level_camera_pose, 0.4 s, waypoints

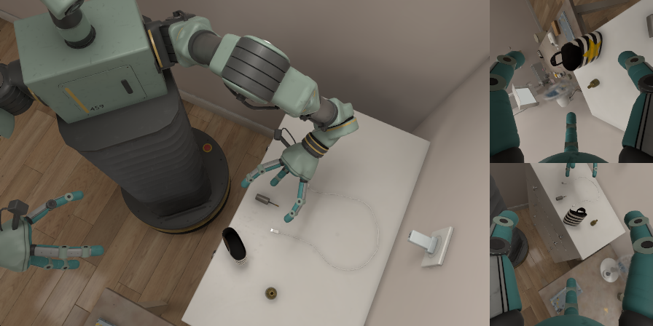R -324 729 99, 75 63 20, 23 4 -97, 142, tips 0 -82 147, 71 41 147, -71 41 147. L 50 899 226, -60 59 -54, 21 76 61, 132, tips 0 74 147, 64 -37 147, -64 -37 147. Camera 1111, -1 95 32, 100 1 0
R419682275575563520523504403142t500500500i500500500m500500500 L512725306440559446521576561132t500500500i500500500m500500500

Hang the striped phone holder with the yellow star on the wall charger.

L506743289442575469566566537132t500499500
